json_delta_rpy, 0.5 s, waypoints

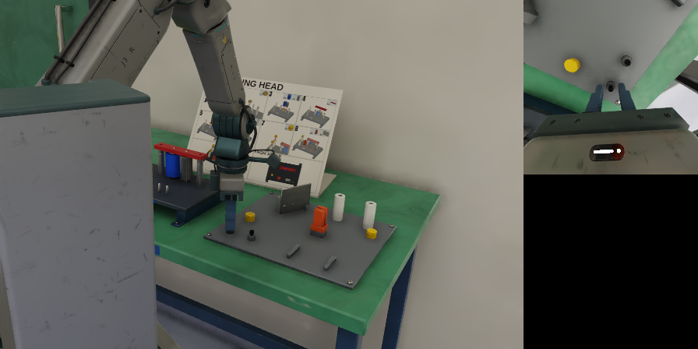R 190 -429 28, 0 0 -100, -83 56 0, 28. Base. Camera -563 118 497, 72 -60 -36, -62 -78 5

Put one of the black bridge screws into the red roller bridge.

{"arm": {"position": {"x": -0.3, "y": 0.0, "z": 0.4}, "rotation": {"roll": -0.3, "pitch": 0.4, "yaw": -0.3}, "grip": 0.00}, "base": {"forward": 0.1, "left": 0.0, "turn_left": 0.0}}
